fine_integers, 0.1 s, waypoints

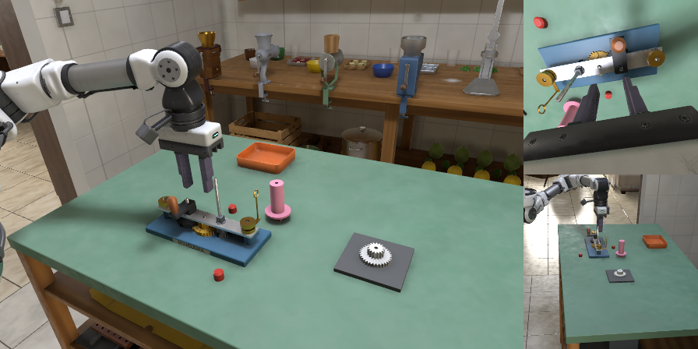R 597 -145 106, 1 0 -100, 13 99 0, 37. Base. Camera 51 -495 458, 82 33 -47, 34 -94 -6
59743,-14493,10591,1963,31271,-56,3724,0,0,0

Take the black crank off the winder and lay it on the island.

58552,-12371,8591,2841,31219,108,3724,-46,31,1
